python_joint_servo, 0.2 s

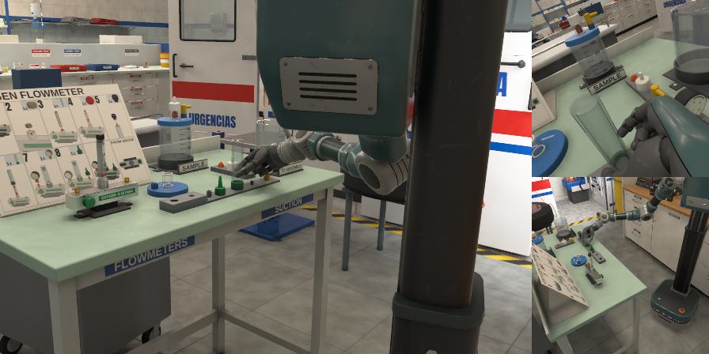R joints -10 33 44 74 75 -39 16, 442 -617 56, 73 38 -57, 46 -89 0, 26, tips 15 19 124, 15 75 126, 6 44 74, -10 41 66, -22 39 59. Torso joints 766. Base. Camera -106 652 395, 34 -91 -25, -94 -35 2
arm.servo_j([-0.182, 0.583, 0.762, 1.289, 1.314, -0.688, 0.275])
arm.gripper.move(0.026)
arm.move_thumb(0.015, 0.019, 0.124)
arm.move_index(0.015, 0.075, 0.126)
arm.move_middle(0.006, 0.044, 0.074)
arm.move_ring(-0.010, 0.041, 0.066)
arm.move_little(-0.022, 0.039, 0.059)
torso.move(0.766)
base.move(0.000, 0.000, 0.000)

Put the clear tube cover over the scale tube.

arm.gripper.move(0.020)
arm.move_thumb(0.015, 0.024, 0.124)
arm.move_index(0.015, 0.070, 0.126)
arm.move_middle(0.007, 0.043, 0.074)
arm.move_ring(-0.010, 0.041, 0.067)
arm.move_little(-0.021, 0.039, 0.060)
